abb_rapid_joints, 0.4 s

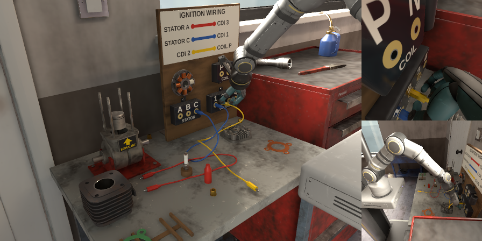R joints 9 43 9 95 -57 24 153, 611 -47 87, 54 35 -77, 1 -91 -41, 11, tips 15 23 90, 15 57 92, 6 37 57. Torso joints 585. Base. Camera -74 629 440, 75 -53 -39, -59 -81 -5
MoveAbsJ [8.9,43.5,9.1,94.5,-57.5,24.4,152.6], vmax, fine, tool0;
g_MoveTo 11.3;
Set_thumb [14.5,23.0,90.2];
Set_index [14.8,56.6,91.7];
Set_middle [5.5,37.2,56.9];
Set_torso [584.9];
Set_base [0.0,0.0,0.0];

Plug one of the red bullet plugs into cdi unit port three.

MoveAbsJ [9.9,40.7,9.3,97.3,-57.0,24.0,151.8], vmax, fine, tool0;
g_MoveTo 9.9;
Set_thumb [14.6,22.8,90.2];
Set_index [14.8,55.6,91.7];
Set_middle [5.5,36.2,62.0];
Set_base [0.1,0.0,0.0];
